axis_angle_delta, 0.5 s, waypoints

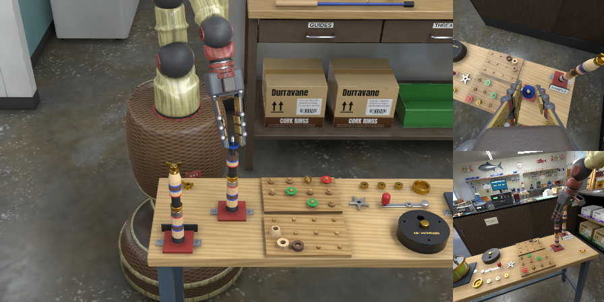R 599 -4 257, 45 0 -89, 0 -100 0, 30. Base. Camera 1798 -462 1153, -76 28 -59, 34 94 0

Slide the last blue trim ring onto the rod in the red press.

position: 0.0 0.0 -2.9; gripper: 2.1
base: 0.0 0.0 0.0
